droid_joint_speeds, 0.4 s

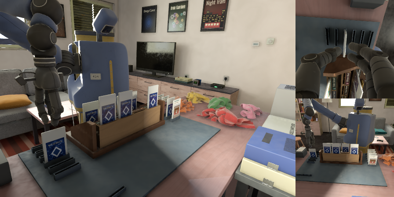R joints 138 40 -130 112 -71 30 -51, 698 -281 187, 0 0 -100, -91 -42 0, 15, tips 0 -19 177, 15 19 178, -15 18 178. Torso joints 470. Base. Camera 1341 -219 436, -87 40 -28, 41 91 4

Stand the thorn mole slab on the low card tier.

[-0.06, 0.02, 0.00, 0.03, 0.03, -0.07, 0.03, 0.90, 0.000, 0.000, 0.000, 0.000, 0.000, 0.000, 0.000, 0.000, 0.000, 0.000, 0.000, 0.000, 0.000]
